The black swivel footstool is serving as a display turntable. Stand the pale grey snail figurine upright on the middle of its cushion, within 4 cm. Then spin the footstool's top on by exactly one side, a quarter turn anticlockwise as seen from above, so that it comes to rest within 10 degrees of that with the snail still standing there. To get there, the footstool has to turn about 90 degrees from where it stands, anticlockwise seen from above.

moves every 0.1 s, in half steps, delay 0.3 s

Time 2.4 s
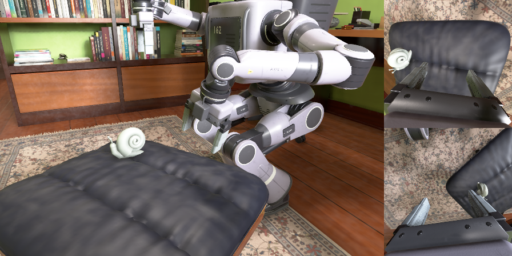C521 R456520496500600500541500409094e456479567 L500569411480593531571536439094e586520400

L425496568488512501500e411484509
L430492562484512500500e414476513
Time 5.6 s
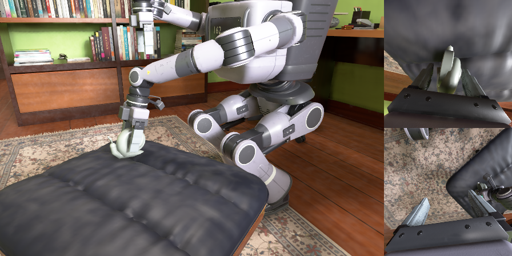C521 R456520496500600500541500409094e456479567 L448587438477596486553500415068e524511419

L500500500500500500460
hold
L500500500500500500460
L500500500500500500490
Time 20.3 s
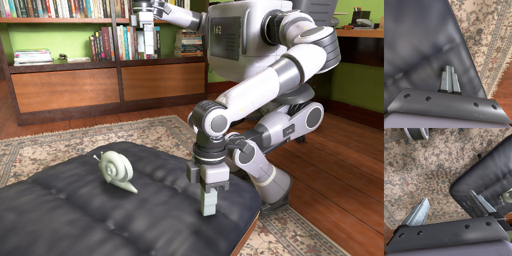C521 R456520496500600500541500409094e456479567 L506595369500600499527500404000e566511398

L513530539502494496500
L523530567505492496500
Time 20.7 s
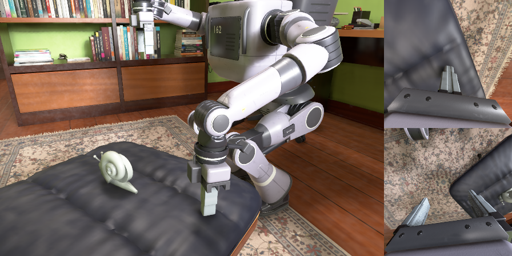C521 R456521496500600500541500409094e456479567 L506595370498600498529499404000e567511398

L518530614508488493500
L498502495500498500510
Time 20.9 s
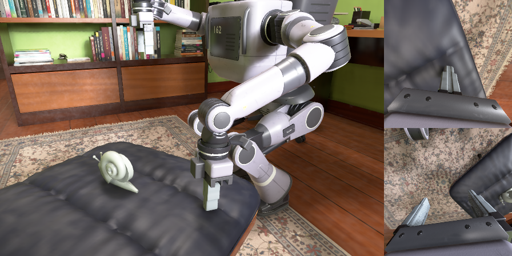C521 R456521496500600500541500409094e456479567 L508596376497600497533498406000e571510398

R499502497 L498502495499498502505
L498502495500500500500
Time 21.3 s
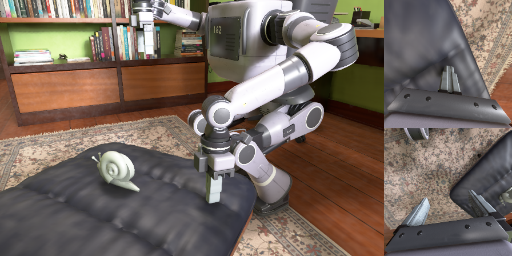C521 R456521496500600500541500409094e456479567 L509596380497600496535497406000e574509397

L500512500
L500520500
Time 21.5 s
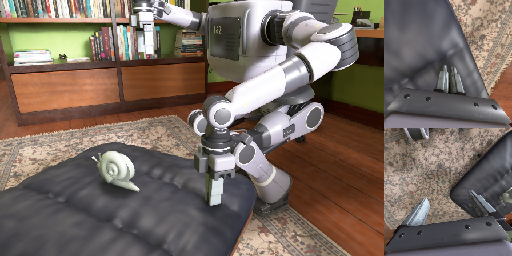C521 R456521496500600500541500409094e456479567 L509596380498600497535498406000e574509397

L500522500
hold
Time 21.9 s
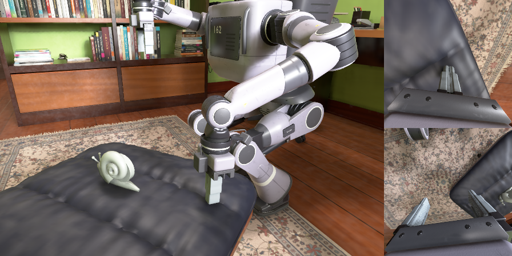C521 R456520496500600499541500409094e456479567 L509596380497600497535498406000e574509397

L502522508
L505524521501496498500
L509524543501494498500
L512526566502494496500
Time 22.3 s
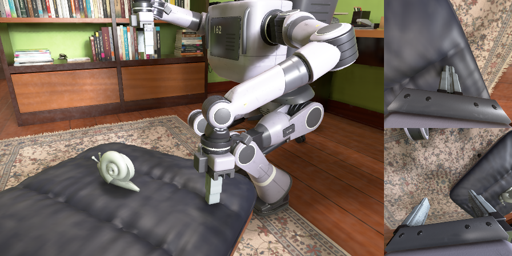C521 R456521496500600499541500409094e456479567 L509596380497600497535498406000e574509397

L512528584505494496500
L506528594507492495500
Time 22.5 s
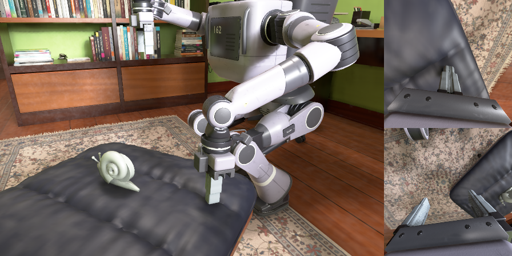C521 R456521496500600500541500409094e456479567 L509596381496600495536497407000e575509397

L500528602507492495500
L492528603506492497500
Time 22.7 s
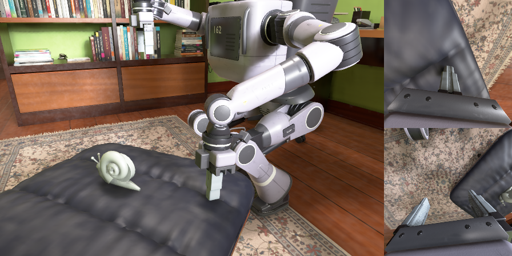C521 R456520496500600500541500409094e456479567 L510596385496600494540496408000e577509397

L487528604508492498500
L479526602508492498500
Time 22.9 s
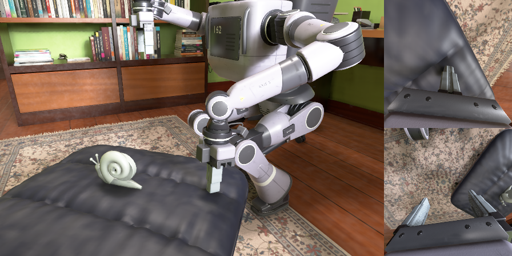C521 R456520496500600499541500409094e456479567 L510596393496600494544496410000e577509397

L475524598506492497500
L468524597506492497500
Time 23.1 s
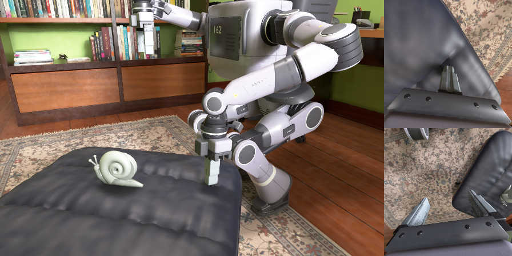C521 R456520496500600500541500409094e456479567 L510596402497600493547495412000e576510397

L500500491500498500500
hold
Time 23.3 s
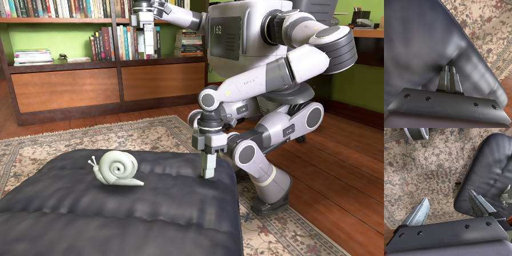C521 R456520496500600500541500409094e456479567 L507596411497600493551496414004e573511398

hold
hold
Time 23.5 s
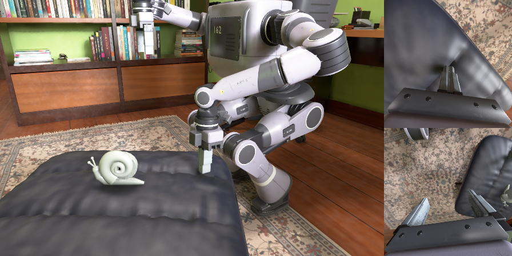C521 R456520496500600500541500409094e456479567 L506596416497600494551496414000e571512398

L500502500
L500504500
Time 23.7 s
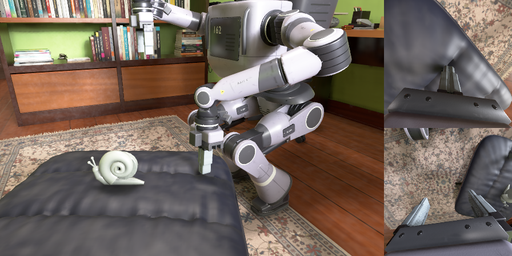C521 R456521496500600500541500409094e456479567 L506596415497600493552496415000e571512398

L500514500
L499526502
L496530507500498500500
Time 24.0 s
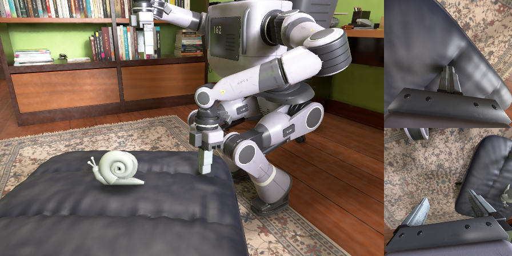C521 R456520496500600500541500409094e456479567 L506596415497600494552496415000e571512398

L494530515500494500495
L490530527503490499500
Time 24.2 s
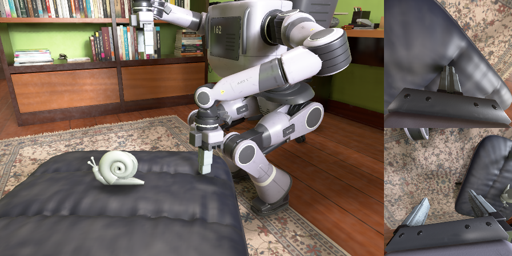C521 R456520496500600500541500409094e456479567 L506596415497600493552496415001e571512398

L486530538505486498500
L482528547507484499500
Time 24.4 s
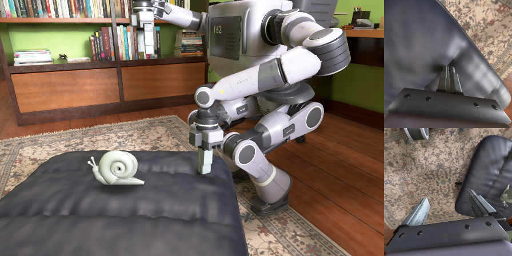C521 R456520496500600499541500409094e456479567 L506596415497600492554495416003e571512398

L479528552507482499500
L474528556506478501500
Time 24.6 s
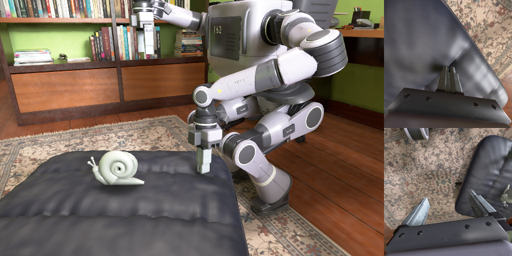C521 R456521496500600500541500409094e456479567 L505596417497599490558493419004e569513398

L470526559506476501500
L467526557506476501500
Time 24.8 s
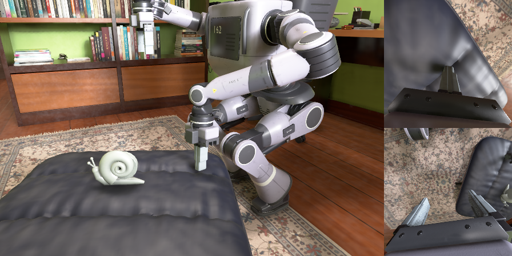C521 R456521496500600500541500409094e456479567 L503597421498600490564494423000e566514399

L463526555506476501500e446520521
L459526555506474501500
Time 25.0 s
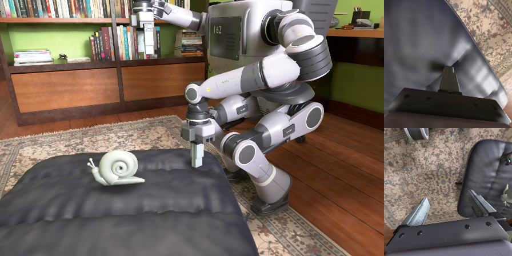C521 R456520496500600500541500409094e456479567 L500596426499600490571494430000e562515400

L455526553505474503500
L453526550505474503500
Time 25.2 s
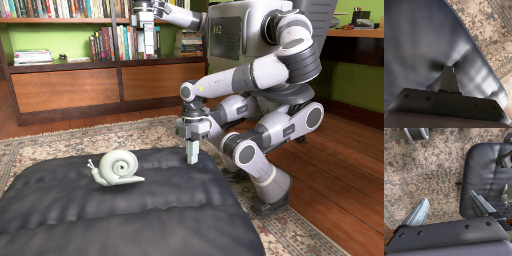C521 R456520496500600500541500409094e456479567 L497596431500600491577494437000e558517401

L453526545505476503500
L450524541504476502500
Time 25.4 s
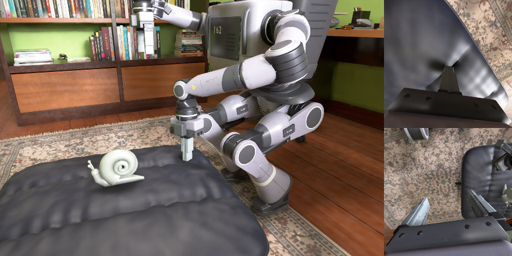C521 R456520496500600500541500409094e456479567 L493596436501600491584494446000e552518403

L448524538504474502500
L446524537505474503500
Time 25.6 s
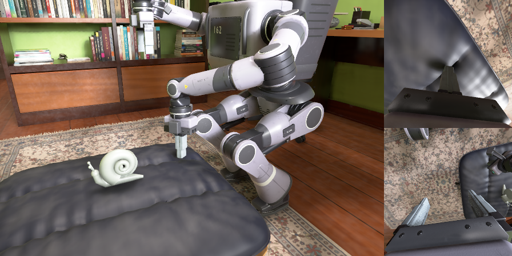C521 R456520496500600500541500409094e456479567 L488596441502600491589495455000e546520406

L446524532505476503500
L446524528504476502500
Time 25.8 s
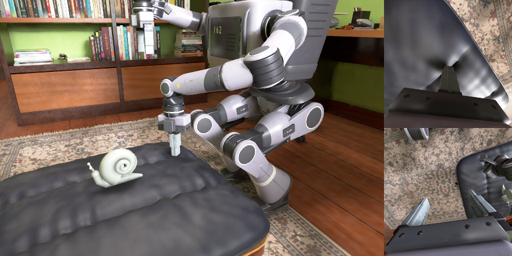C521 R456520496500600500541500409094e456479567 L482597446503600491594494467000e538522411

L446524525503476504500
L448522520504478505500e464508537
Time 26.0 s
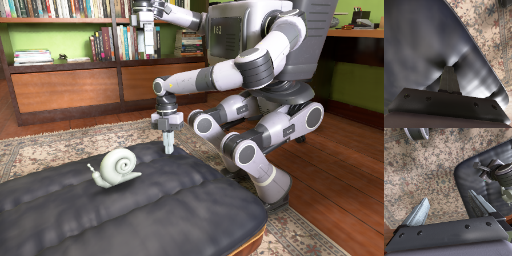C521 R456520496500600500541500409094e456479567 L478597448503600492596495474000e536523413

L456522515504482505500
L462522511503484504500
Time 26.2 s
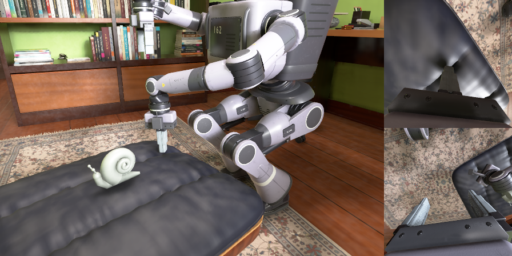C521 R456520496500600500541500409094e456479567 L472597451505600492598494484000e531524417

L466522509503486504500
L472522505503490504500
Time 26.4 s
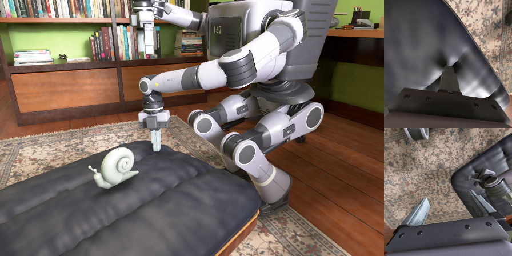C521 R456520496500600500541500409094e456479567 L467597453505600493600495492000e527524421

L479522505504494502500
L487522502
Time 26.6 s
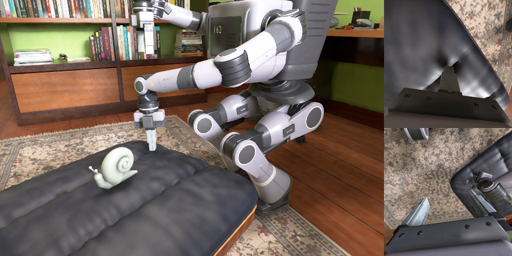C521 R456520496500600500541500409094e456479567 L464597454505600493600495498000e524524424

L495522502503500504500
hold
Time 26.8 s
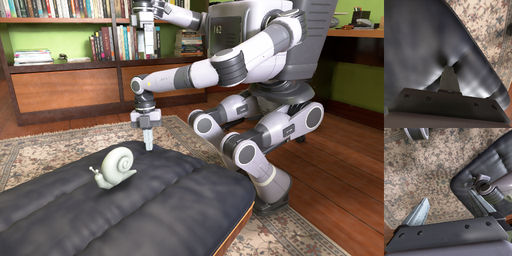C521 R456520496500600500541500409094e456479567 L461597454505600493600495502000e522524426

hold
L500490500504502502540
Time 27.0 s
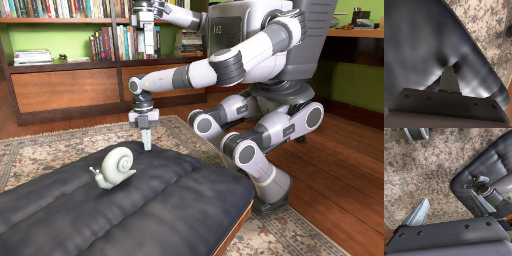C521 R456520496500600500541500409094e456479567 L460597455506600494600495503000e521524428

L504460500504502502540
L514426499501500503540
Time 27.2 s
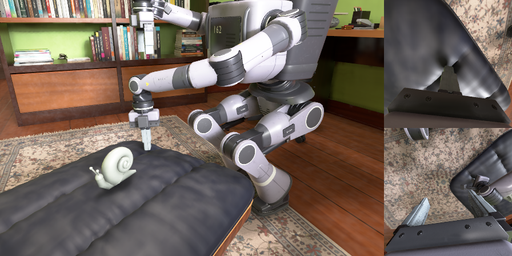C521 R456520496500600500541500409094e456479567 L460597455505600493600495503000e521524428

L526416498501500503540
L540416497500500500540e525458457
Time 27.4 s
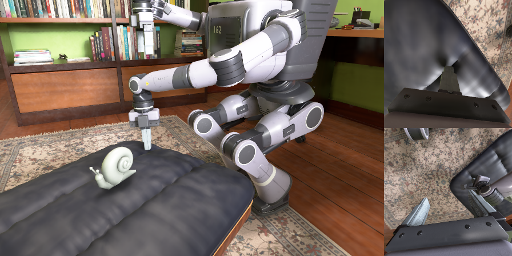C521 R455521496500600500541500409094e456479567 L460595454505600494600495503000e521524427

L548420496501500498540e526458460
L545432497501500498540
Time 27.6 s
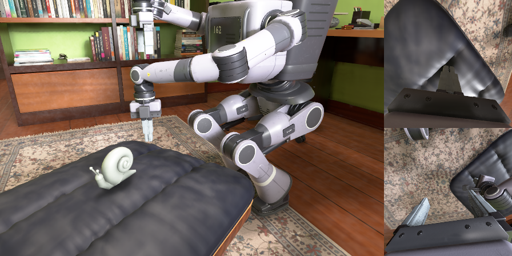C521 R456520496500600500541500409094e456479567 L462586454504600494600496503018e523521424

L533450497500500500523
L520472497
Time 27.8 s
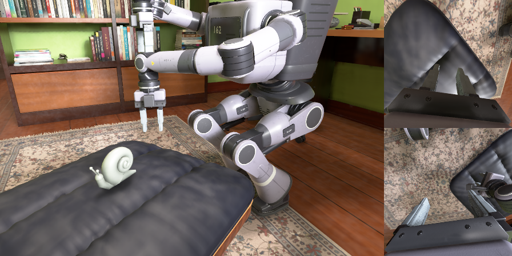C521 R456521496500600500541500409094e456479567 L468575454504600494600496503071e527515417

hold
hold
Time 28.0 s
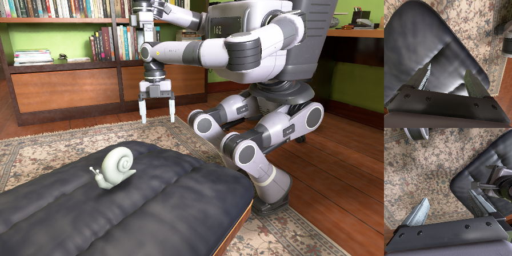C521 R456520496500600500541500409094e456479567 L471570454504600495600497503093e528513416

hold
hold
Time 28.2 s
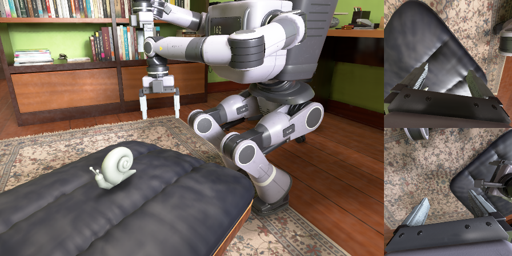C521 R456520496500600500541500409094e456479567 L473568453503600494600497503094e530512414

hold
L499502502
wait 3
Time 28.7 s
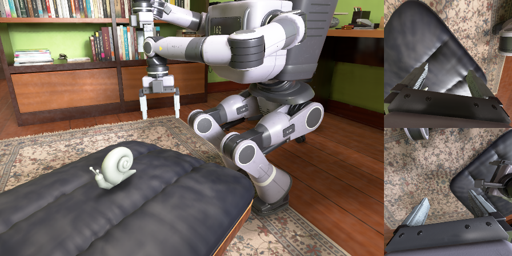C521 R456521496500600500541500409094e456479567 L473568453504600494600496503094e530512414

hold
hold
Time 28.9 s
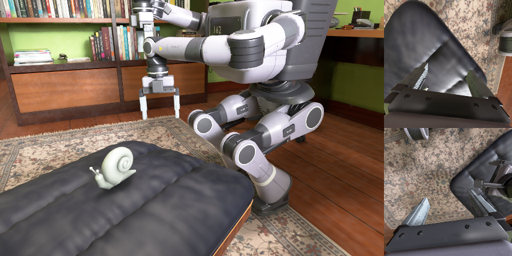C521 R456521496500600500541500409094e456479567 L473568453504600494600496503094e530512414

hold
hold
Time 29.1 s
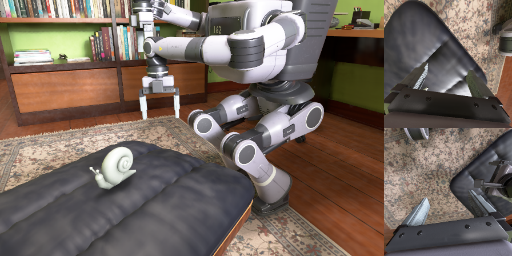C521 R456521496500600500541500409094e456479567 L473568453504600494600496503094e530512414

hold
hold
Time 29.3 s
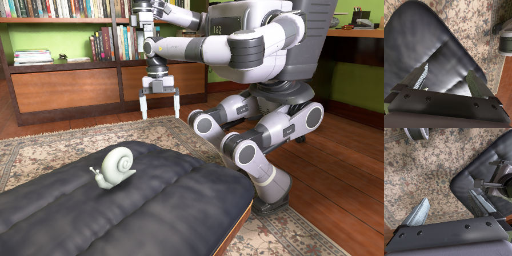C521 R456521496500600500541500409094e456479567 L473568453504600494600496503094e530512414

hold
hold
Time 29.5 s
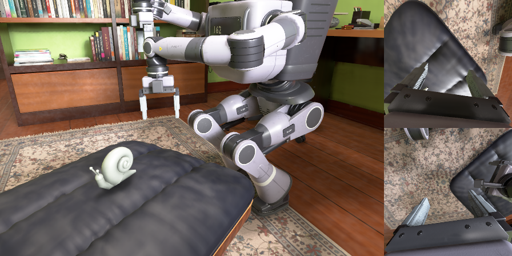C521 R456521496500600500541500409094e456479567 L473568453504600494600496503094e530512414

done
